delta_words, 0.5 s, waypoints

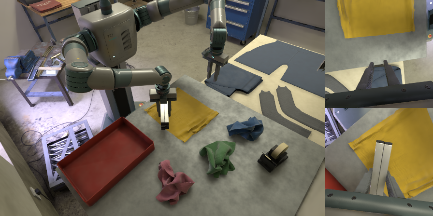R -32 835 731, 0 100 0, 100 0 2, 41. L 247 769 937, 0 100 0, -71 0 71, 32. Base. Camera 887, -4 73 68, 100 5 0

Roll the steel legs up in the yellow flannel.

R right 28 away 15 cw 16 close 40 L right 0 B500500500
